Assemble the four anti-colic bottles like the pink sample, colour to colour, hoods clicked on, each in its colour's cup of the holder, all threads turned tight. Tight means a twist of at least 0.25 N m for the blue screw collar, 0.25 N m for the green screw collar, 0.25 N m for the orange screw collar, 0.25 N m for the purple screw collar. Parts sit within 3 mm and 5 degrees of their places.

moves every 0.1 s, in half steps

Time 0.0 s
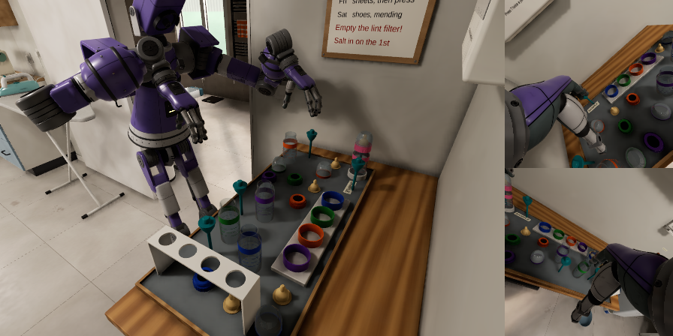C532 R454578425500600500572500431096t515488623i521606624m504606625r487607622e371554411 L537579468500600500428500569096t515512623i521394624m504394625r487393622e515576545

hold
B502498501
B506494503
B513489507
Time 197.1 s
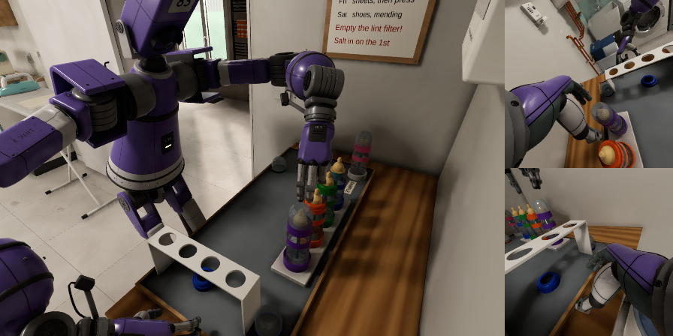C532 R458638325521573565595500470072t515503624i524590625m507590625r490540566e377565339 L528588371502600500523500597065t515493624i524413625m506413625r490460566e525546469

L559472614501456502500e524472620
L563482617501452502500e514472622
L560488616500448500500
L561490618500446500500
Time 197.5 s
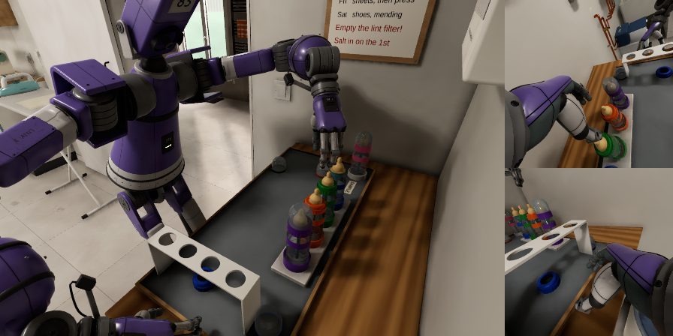C532 R458638325521573565595500470072t515503624i524590625m507590625r490540566e377565339 L541582397501600500485500599065t515493624i524413625m506413625r490460566e528540495

L561492618500444500500
L560492616501442502500
L560492616501442502500e479496589
L559494614500444500500e475496583
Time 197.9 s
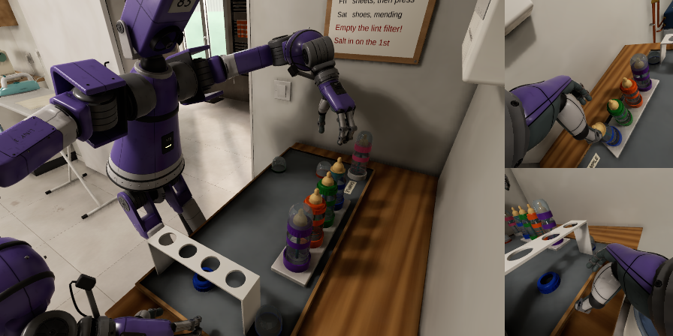C532 R458638325521573565595500470072t515503624i524590625m507590625r490540566e377565339 L554580422500600500447500585065t515493624i524413625m506413625r490460566e525540516

L560492616500446500500e473502577
L561492618500448500500e473510569
L561492618501450502500e474510559
L557492611500456500500e474510552
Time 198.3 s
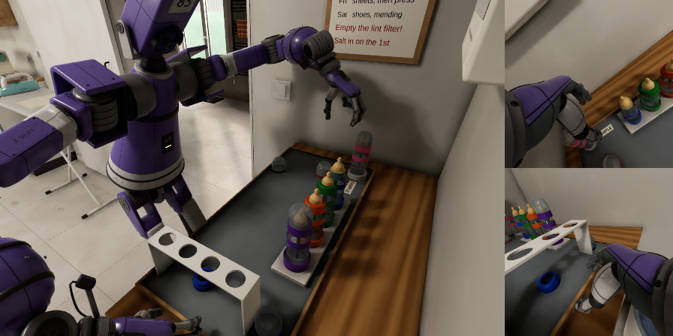C532 R458638325521573565595500470072t515503624i524590625m507590625r490540566e376565339 L567578447500600499419500559065t515493624i524413625m506413625r490460566e519541531

L554492603500462500500e476508544
L547494589502472499500
L536494567502482499500
L524498544502490499500
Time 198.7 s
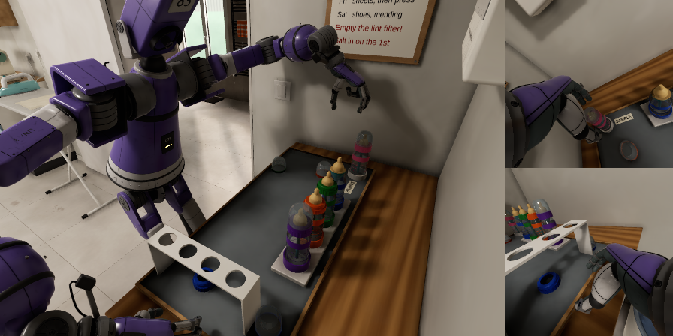C532 R458638325521573565595500470072t515503624i524590625m507590625r490540566e377565339 L576577465500600499408501540065t515493624i524413625m506413625r490460566e515543539

L510498520
hold
hold
hold
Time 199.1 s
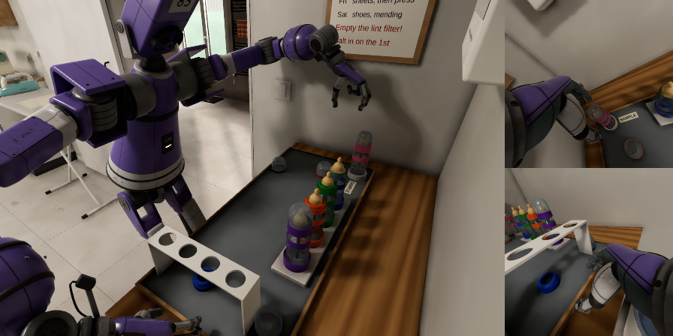C532 R458638325521573565595500470072t515503624i524590625m507590625r490540566e377565339 L577577468501600500408501538065t515493624i524413625m506413625r490460566e514544539

hold
R505504518
R512506537e486506504
R517508553
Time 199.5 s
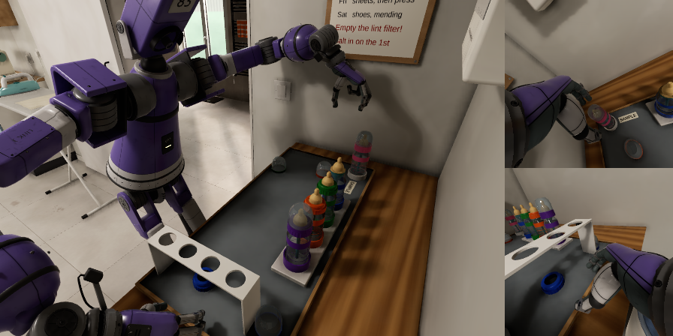C532 R460639330521573565595500470072t515503624i524590625m507590625r490540566e375565339 L577577468501600500408501539065t515493624i524413625m506413625r490460566e514544539

R519510559501500502500
R519508559
R517512560
R520510561
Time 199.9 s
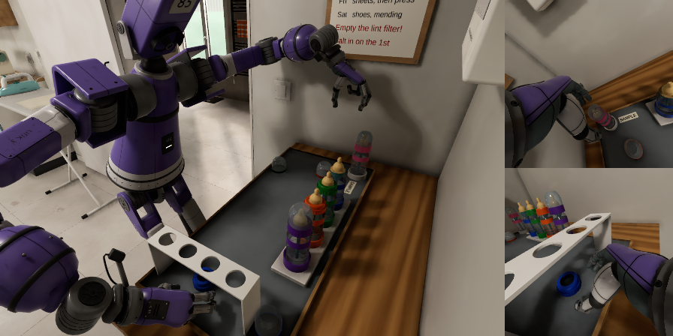C532 R463641343520573565595500470072t515503624i524590625m507590625r490540566e374566340 L577577468501600500408501539065t515493624i524413625m506413625r490460566e514544539

R519510559t500505500i500496500m500497500
R516508551i500498500m500499500
R511506540t500511500i500495500m500496500r500500499
R508502523t500505500i500496500m500496500r500500501
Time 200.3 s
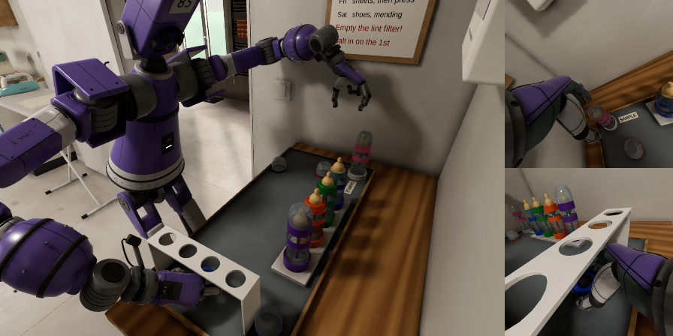C532 R466642352520573565595501470061t515511624i524586625m507587625r490540565e374567340 L577577468501600500408501539065t515493624i524413625m506413625r490460566e514544539

R503502508t500506500i500490500m500490500
Rt500504500i500494500m500489500r500500501
Ri500495500m500495500
Rt500501500i500499500m499500500
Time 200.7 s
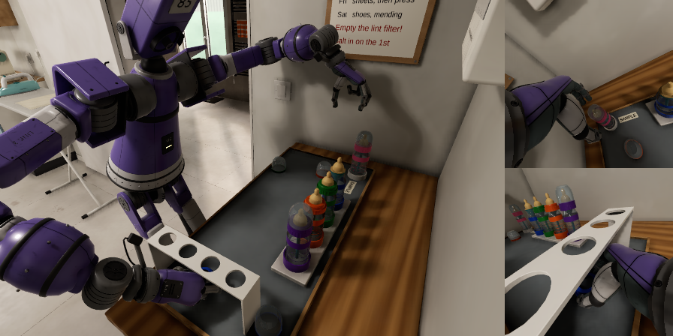C532 R467642353520573565595500470051t516513624i524579625m507580625r490540566e374567340 L577577468501600500408501539065t515493624i524413625m506413625r490460566e514544539

Rt500510499i499496499m500497499r500500498
Rt500518498i499492499m500492498r500500497
R500500496t500521497i499491499m500489498
R494496480r500500497
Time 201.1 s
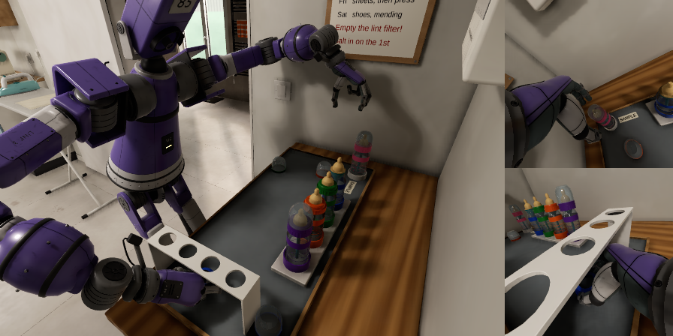C532 R466642352520573565595500470046t516517624i523576625m506580625r490540564e374567340 L577577468501600500408501539065t515493624i524413625m506413625r490460566e514544539

R488492458t500520496i499489499m500486497r500500497
R477488431t501521496m500485497
R470482408r500500497
R465472394
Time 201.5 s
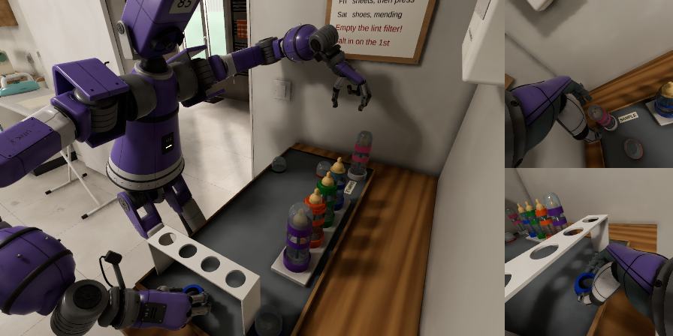C532 R461639337520573565595500470045t515517624i524574625m506579625r490541560e373566340 L577577468501600500408501539065t515493624i524413625m506413625r490460566e514544539

R470456401t501520496i499492498m500487497r500501497
R483420437500498500500t501518497i499493499m500489498r500501497
R502386480500494500500t500516497i499494499m500490498
R521374515500492500500t500515497i500495499r500501498
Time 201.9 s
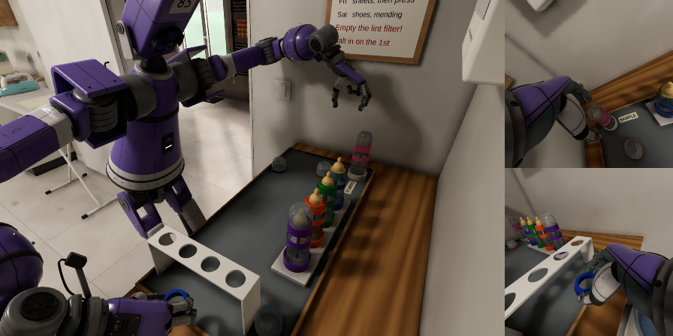C532 R459621326519573566596500472046t515516624i524574625m506580626r490542557e372563340 L577576468501600500408501539065t515493624i524413625m506413625r490460566e514544539

R537380531500492500500t500514498
R555394548500490500500r499501499
R568410561500490500500t501517497i499494499
R583430575500490500500t501518497m500489497e542492485
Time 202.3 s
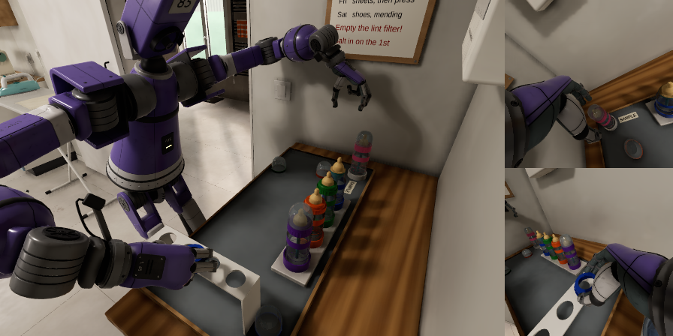C532 R469602335515573566598500478046t515516624i524574625m506579626r490543556e372559340 L577577468501600500408501539065t515493624i524413625m506413625r490460566e514544539

R590450582502490499500t501519497i499493499m500488497r500501500e559492481
R596464588502488499500
R598476590502488499500
R599478589500490500500i499494499m500489497
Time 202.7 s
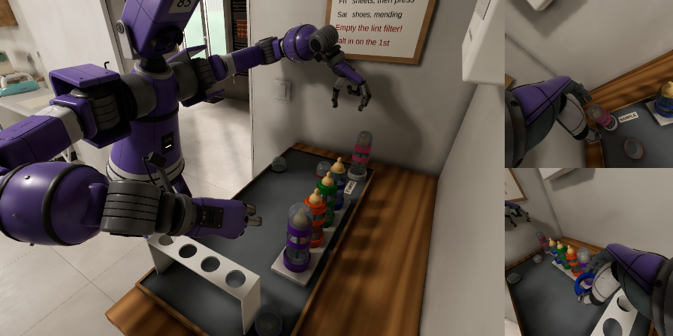C532 R490593355509573568599500487046t515516624i524574625m506579626r489543556e387559336 L577577468501600500408501539065t515493624i524413625m506413625r490460566e514544539

R598480587500490500500t501517497 L500500500
R600480590500490500500i499495499e605490497
R599480591500488500500t501516497m500490497e608486505
R596480588499490498500m500490498e608488514
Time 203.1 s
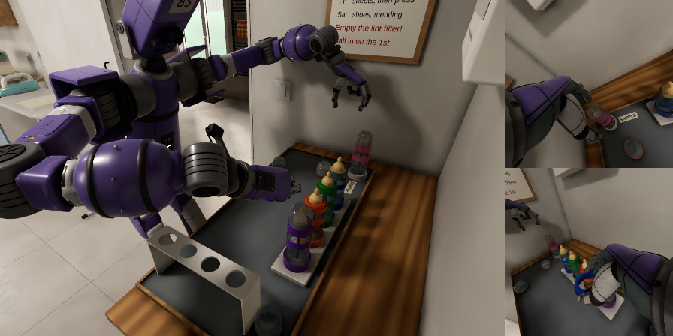C532 R511589373502573568600501495046t515516624i524574625m506579625r489544556e408557335 L577577468501600500408501539065t515493624i524413625m506413625r490460566e514544539

R596480588501490497500t501517497i499494499e611490522
R599480588502490499500t501520496i499493499m500488497e613488532
R599480589500490500500t501521496i499492499e615488543
R598478590499490498500e613488554
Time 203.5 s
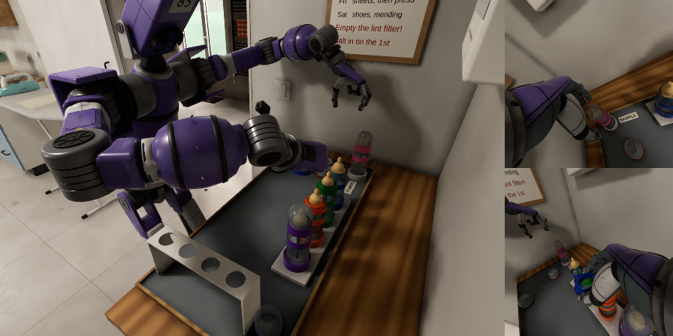C532 R531584392497573568600501503045t515517624i524574625m506579625r489544556e432555342 L577577468501600500408501539065t515493624i524413625m506413625r490460566e514544539

R596482588499490498500t501520496e610492565
R598484590499492498500e609494578
R598496590500492500500t501518497i499493499e605500590
R595518586502494499500e600512600
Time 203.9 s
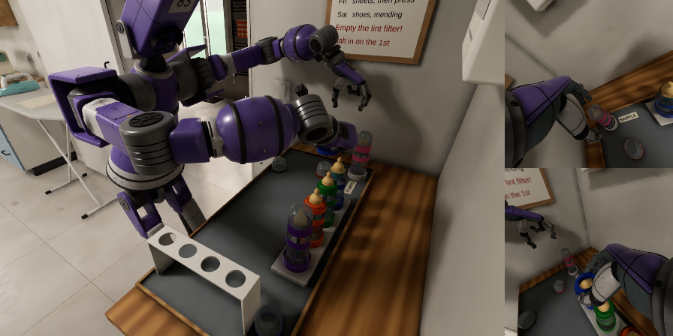C532 R551582410492573568599501510046t516516624i524574625m506579625r489544556e455554358 L577577468501600500408501539065t515493624i524413625m506413625r490460566e514544539

R588542579500494500500t501517497i499494499m500489498
R563570555499496498500t501516497
R532590527m500490498
R512584507i499495499
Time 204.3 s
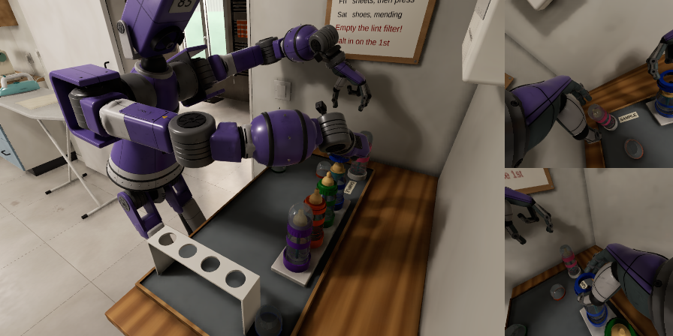C532 R561595420490573568599501513046t516516624i524574625m506579626r489544556e468561376 L578577468501600500408501539065t515493624i524413625m506413625r490460566e514544539

R504560500
R501534497
Rt500517497i499493499m500489497
Rt500519497m500488497
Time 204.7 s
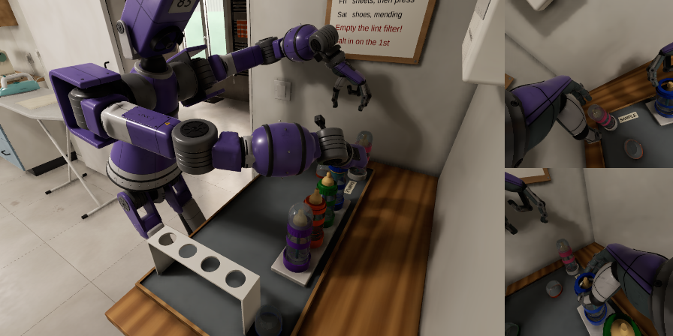C532 R562603421491573568599500513046t516516624i523574625m506579626r489544556e468566377 L577577468501600500408501539065t515493624i524413625m506413625r490460566e514544539

hold
hold
Rt501518497m500489497
Rt501517497i499494499
R502498499
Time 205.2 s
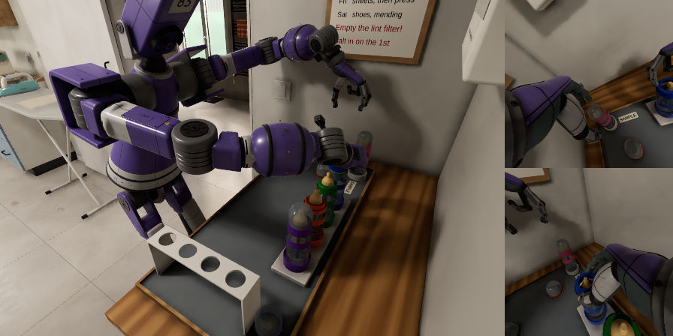C532 R562603420491573568599500513046t515516624i523574625m506579625r489544556e468566377 L577577468501600500408501539065t515493624i524413625m506413625r490460566e514544539

Rt500516497m500490498
hold
hold
R498500501507500500500
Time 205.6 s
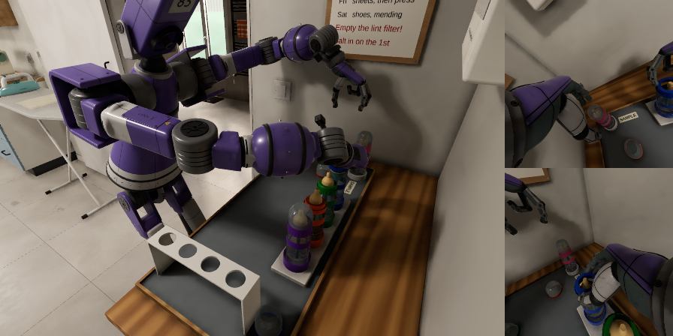C532 R562603420491573568599500513046t515516624i523574625m506579626r489544556e469566378 L577577468501600500408501539065t515493624i524413625m506413625r490460566e514544539

R497502499513500501500t501517497m500489497
hold
R500506500504498502500
R501512502
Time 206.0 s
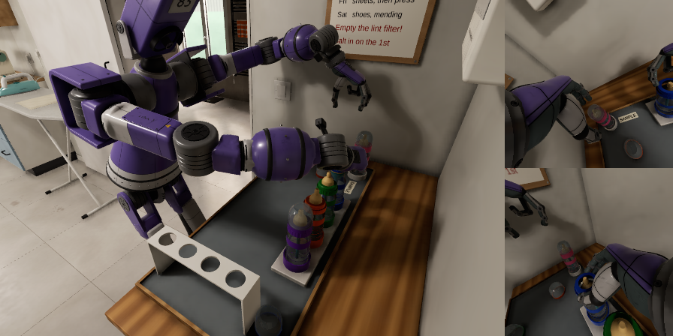C532 R562604420490569572599501513046t515516624i523574625m506579625r489544556e469568378 L577577468501600500408501539065t515493624i524413625m506413625r490460566e514544539

R501518502t500518497i499493499
R499516498
R499514498
R500512500
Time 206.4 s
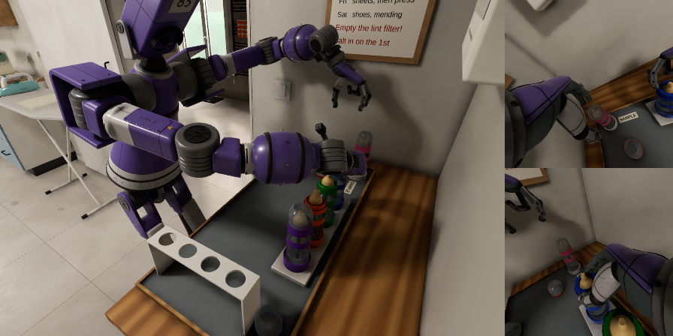C532 R562607420490569572599501513046t515516624i523574625m506579625r489544556e469570380 L577577468501600500408501539065t515493624i524413625m506413625r490460566e514544539

R501512502
R500508500
R500506500
hold
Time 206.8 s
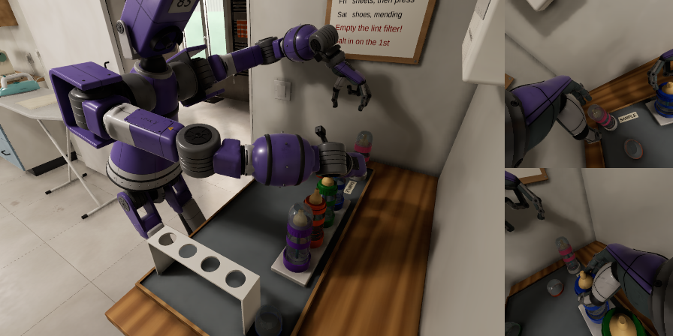C532 R562608420490569572599501513046t515516624i523574625m506579625r489544556e469570381 L577577468501600500408501539065t515493624i524413625m506413625r490460566e514544539

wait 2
Rt500509499i500497500m500495499
R500502500t499500500i500499500m500500501 L500500496501496502500t500501500i500499500m500498500
R500500500t500499500i500501500m500501500 L494504480501484502500
R500498500t500499500i500502500m500501500 L488510463500470500500
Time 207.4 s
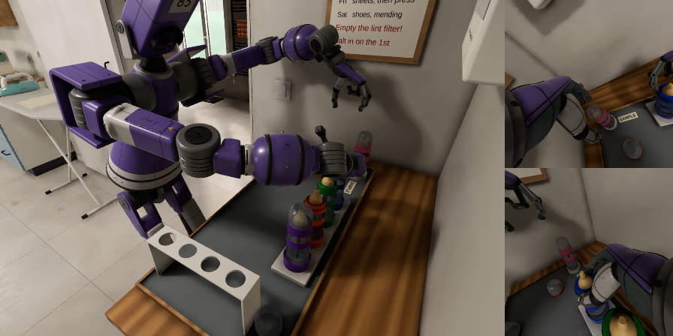C532 R562608420490569572599501513048t515514624i524575625m506580626r489544556e469570381 L577577466500600500406500534066t515494624i524412625m506412625r490460566e515543538

Rt500498500i500503500m500502500 L482514445500456500500t500501500
R500496500t500498500i500503500m500503500 L480514439500446500500
R500478500t500492500i500509500m500508500r500498504 L480514439500440500500e533472422
R500456500t500494500i500509500m500506500r500497506e495472484 L482514445500438500500e531472414
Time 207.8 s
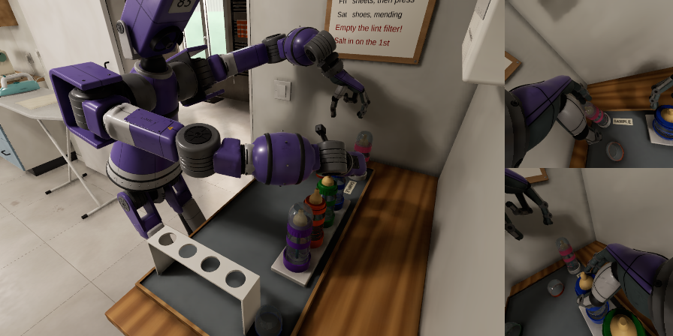C532 R562606420490569572599501513055t515512624i524579626m506584626r490543556e469570380 L573580455500600500400500499067t515494624i524412625m506411625r490460566e521539525

R497428495500502500500m500502500r500497507e492454472 L482510450500438500500e526476410
R490408488497504499500r500499505 L482512450500438500500
R466416458492510498500r500500504 L482514450500438500500
R441432426485516498500 L484514449500438500500e512492400
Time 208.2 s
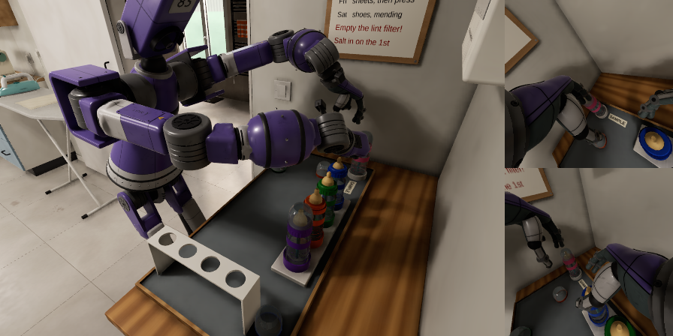C532 R559590417493571570599501510064t515507624i524586625m506586626r490540564e465559370 L570582445500600500410500456067t515494624i524412625m506411625r490460566e526536506

R421456403480520498500 L481516448500438500500e503482396
R417472399478522500500r500500501 L481516448500440500500e492470394
R415490400478524502500 L482520450500440500500e484470389
R416494402476526503500 L484520449500438500500e476476387
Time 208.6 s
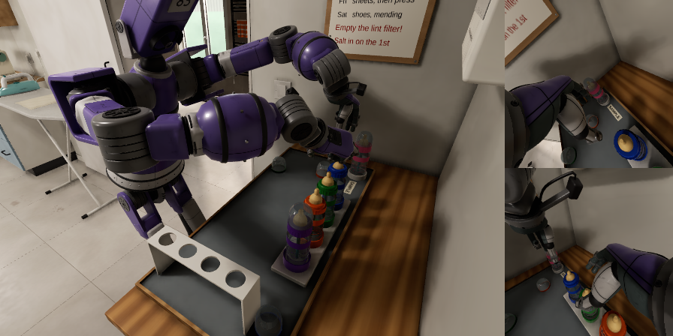C532 R543584396504581559600500493064t515507624i524586625m506586626r490540566e445547350 L566586434500600500437500422067t515494624i524412625m506411625r490460566e525531485

R416500402473528506500 L482528445500438500500e477506389
R419496402473528506500 L482532443500444500500
R419498402472530508500e413454475 L485562455500462500500
R420500401470530509500e417462482 L491584470500480500500
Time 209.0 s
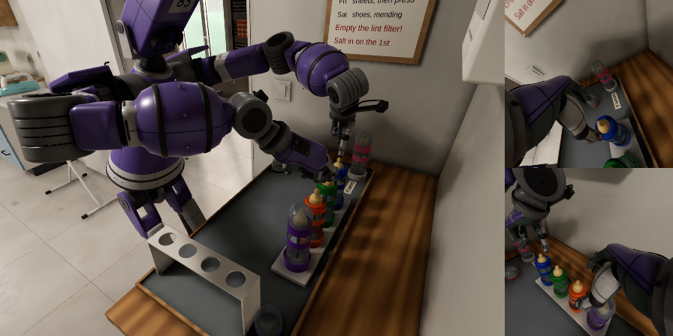C532 R528584377511589544597500475064t515507624i524586625m506586626r490540566e425537341 L562592424499600500469500405067t515494624i524412625m506411625r490460566e521536464

R420496401471530511500e423468487 L497580488
R421500403473530513500e429480489 L499560498
R420498401475530513500e432486494 L500532500499500498500
R419500400476528515500
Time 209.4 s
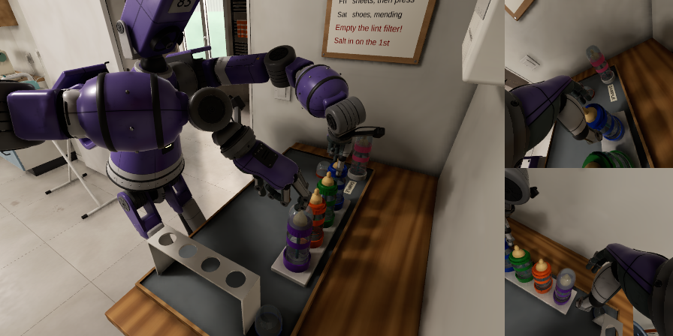C532 R510584354511597520588500452064t515507624i524586625m506586626r490540566e409533339 L561607421499600500474500403067t515494624i524412625m506411625r490460566e521544461

R421498399478526514500
R424502399479524516500
R429500408483520514500e450506499
R436500415487518513500 L501500502
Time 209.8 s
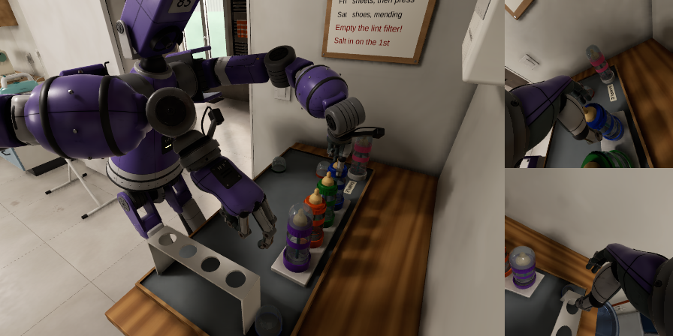C532 R493584333504600505578500437064t515507624i524586625m506586626r490540566e396534338 L562607421500600500474500403067t515494624i524412625m506411625r490460566e521544461

R449500435491512508500
R463500453494508506500 Lt500497500i500503500m500503500
R481500474 Lt500491500i500509500m500508500
Lt500487500i500512500m500512500
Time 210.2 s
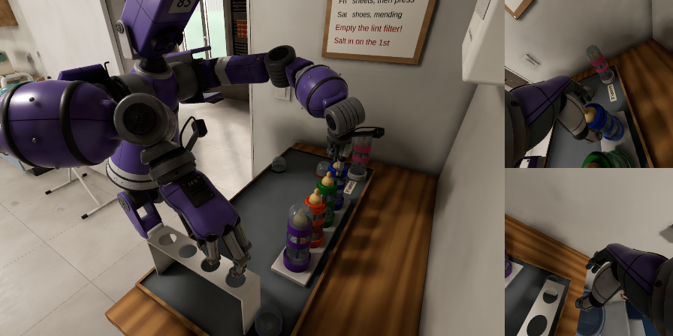C532 R485584322500600501574500432064t515507624i524586625m506586626r490540566e391536338 L562607421500600500474500403062t515492624i524415625m506414625r490460566e521544461

Lt500488500i500511500m500512500
Lt500497500i500501500m500501500
Lt501491499i499503500m500503499r500500498
Lt501483497i499507499m500506498r500500497
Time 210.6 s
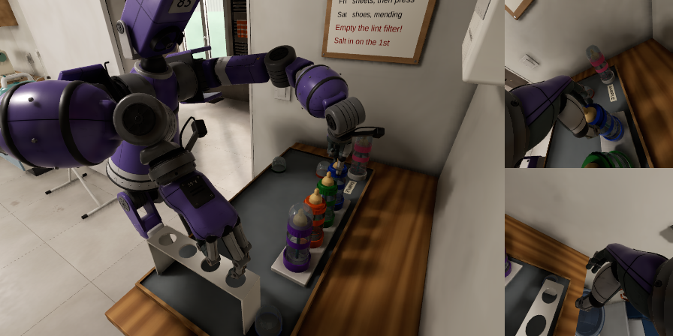C532 R485584322500600501574500433064t515507624i524586625m506586626r490540566e391536338 L562607421500600500474500403047t515484624i524422625m506421625r490460566e521544461

Lt501480496i499510498m500509498
Lt501479496i499513498m500512498r500500497
Lm500512497r500500497
hold
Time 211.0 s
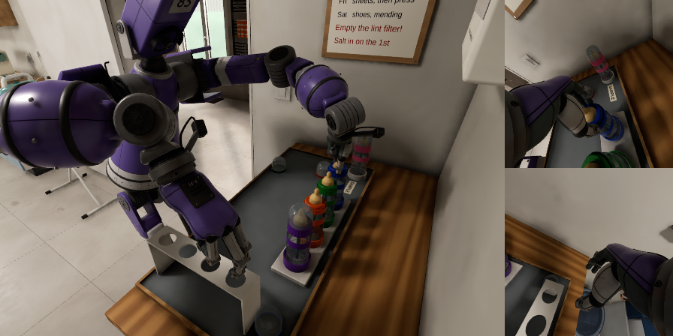C532 R485584322500600501574500433064t515507624i524586625m506586626r490540566e391536338 L562607421500600500474500403043t515482624i524424625m506422625r490459562e521544461

Li499511498r500500497
hold
L500502500500504500500
L500504500500528500500r500499497
L500508500500558500500
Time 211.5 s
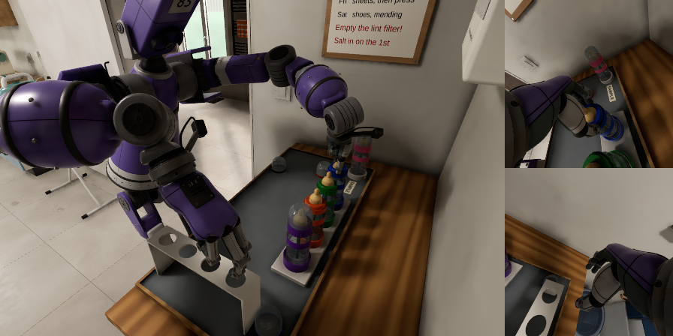C532 R485584322500600501574500433064t515507624i524586625m506586626r490540566e391536338 L562607421500600500467500405044t515482624i524425625m506422625r490459558e522543463

L500508500500586500500
L500506500500604500500r500499499e518464581
L500506500501612502500
L498506501501612502500e512472597
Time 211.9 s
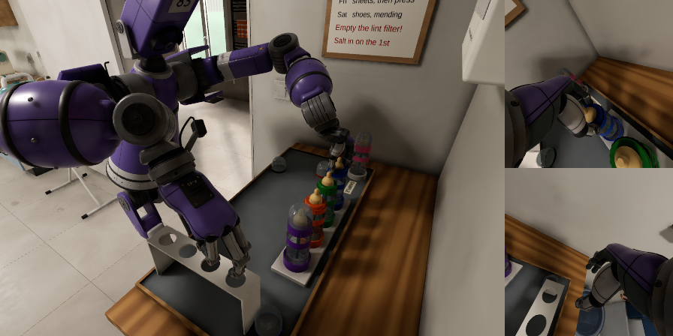C532 R485584322500600501574500433064t515507624i524586625m506586626r490540566e391536338 L562607421500600501416500446043t515482624i524425625m506423625r490458556e525536477

L499508503499614503500
L499508503498612501500
L499508503498614501500e503508598
L498508501500614500500e497508592
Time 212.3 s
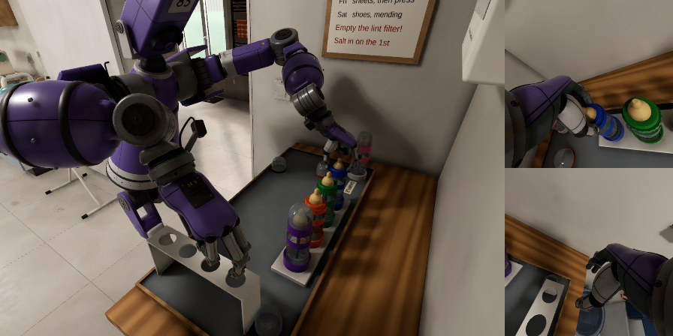C532 R485584322500600501574500433064t515507624i524586625m506586626r490540566e391536338 L561607421500600500403500524044t515483624i524425625m506423625r490458556e527535498

L501506502500602500500
L501508502499590503500
L501508502499582503500
L501508502500580500500
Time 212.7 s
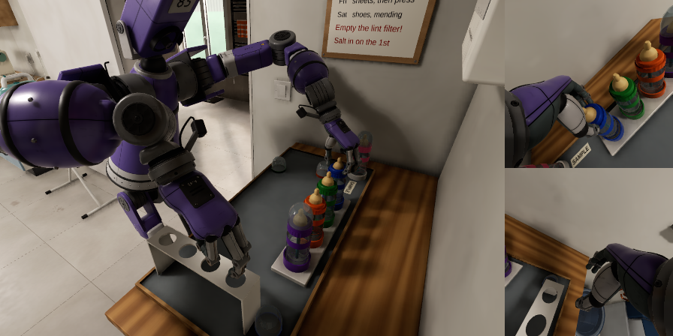C532 R485584322500600501574500433064t515507624i524586625m506586626r490540566e391536338 L561608421500600501439499579044t515483624i524425625m506423625r490458556e526538509

L503508501500574500500e507554515
L503506501500576500500e510578505
L503506501501582502500e511588488
L504508502499588503500
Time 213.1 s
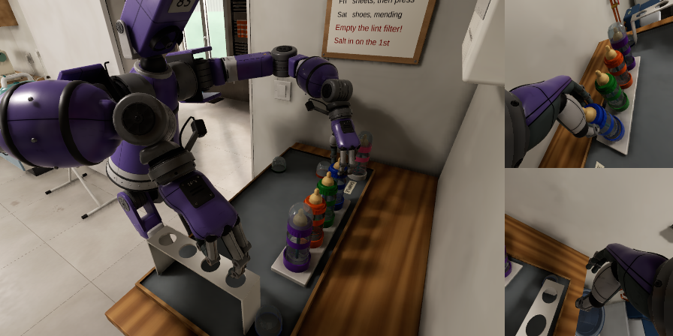C532 R485584322500600501574500433064t515507624i524586625m506586626r490540566e391536338 L562608421501600501489499599044t515483624i524425625m506423625r490458556e528551510

L501508502499598503500
L501508502500608500500
L500508500500592500500
L499508498501566502500t500481496i499509498m500509498r500499500
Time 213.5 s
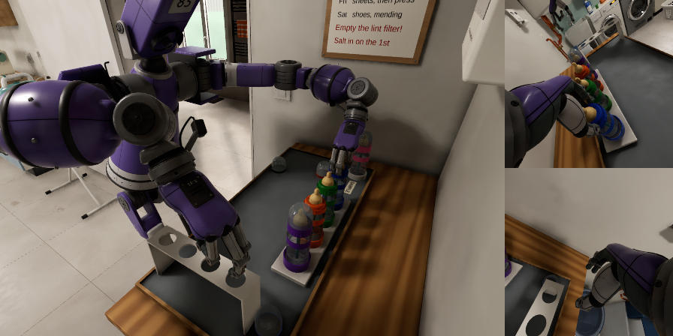C532 R485584322500600501574500433064t515507624i524586625m506586626r490540566e391536338 L562608421501600500554500584044t516483624i524425625m506423625r490458556e530558495

L500504500501536502500t500492499i500504500m500504500
L500500500t500501500i500499500m500499500r500501500
L501500502502482499500i500499500r500501500
L500502500502452499500t500502500i500499500m500498500e501494561
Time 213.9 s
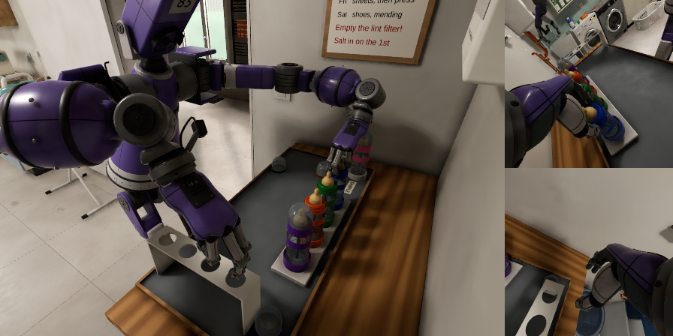C532 R485584322500600501574500433064t515507624i524586625m506586626r490540566e391536338 L562608421500600500563500578047t516484624i524423625m506422625r490458556e529559490

L499502503500424500500t500502500i500498500m500497500
L499502503500410500500t500505500i500495500m500495500
L498502501498406501500t500507500i500492500m500493500r500501505e491476582
L499498498498406501500
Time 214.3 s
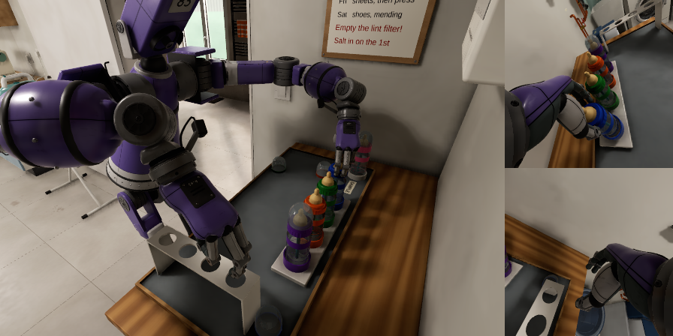C532 R485584322500600501574500433064t515507624i524586625m506586626r490540566e391536338 L562608422500600501516499599053t516487624i524420625m506418625r490458556e528556508

L499498498498412501500t500503500i499497500m500498500r500501505
L499500498498414501500m500501500r500501506
L499500498498416501500
L500500500500412500500e502494492
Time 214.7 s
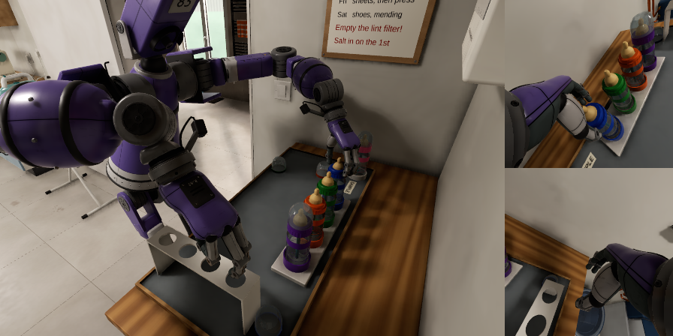C532 R485584322500600501574500433064t515507624i524586625m506586626r490540566e391536338 L561608422499600501450499586061t515492624i523415625m506415625r490460565e527549513

L502500499500404500500
L502502499500400500500
L501498497499398498500
L502500499502396499500e509494421
